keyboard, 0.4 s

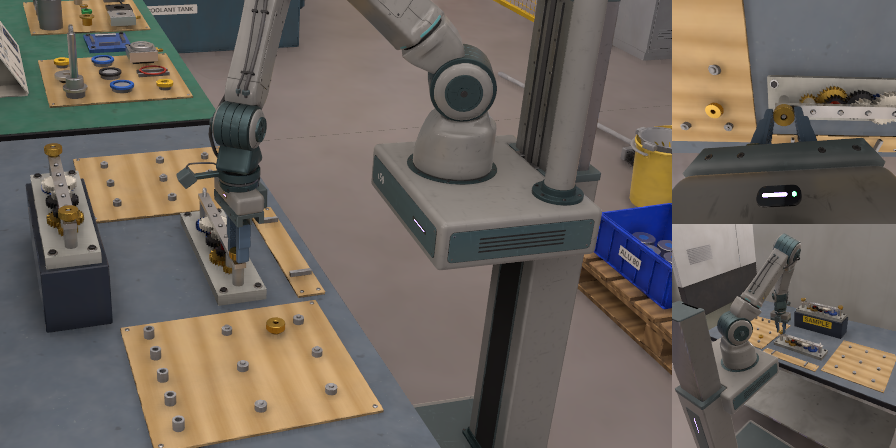R -124 790 1423, 0 100 0, -44 0 90, 29. Base. Camera 870, 2 46 89, 100 -5 0

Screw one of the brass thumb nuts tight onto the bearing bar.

> w1 e47 x29
